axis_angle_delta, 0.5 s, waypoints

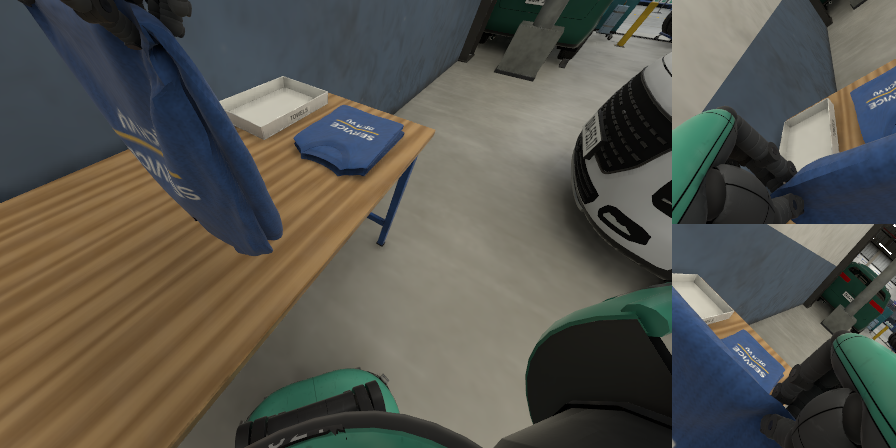R 405 62 407, 33 -18 -93, 80 -46 38, 1, tips 19 35 124, 21 53 126, 2 49 126, -13 47 122, -28 49 109. L 565 200 409, 30 -22 -93, -75 55 -37, 3, tips 14 -34 124, 22 -52 126, 3 -52 126, -13 -49 122, -28 -49 110. Base. Head -15 42. Camera 153 -22 447, 59 -19 -78, -26 -97 4

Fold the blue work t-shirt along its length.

right position: 0.3 -0.1 -2.5; gripper: 0.0; thumb: 0.3 4.0 -2.2; index: -0.3 -2.9 -1.5; middle: 0.3 -1.5 -0.8; ring: 0.0 -0.1 -0.1; little: 0.0 0.0 0.0
left position: 0.3 0.0 -2.5; gripper: 0.0; thumb: 0.7 -4.3 -2.4; index: -0.4 2.8 -1.5; middle: 0.2 1.5 -0.8; ring: 0.0 0.1 -0.1; little: 0.0 -0.1 0.0
base: 0.0 0.1 0.0
head: 0.4 0.4
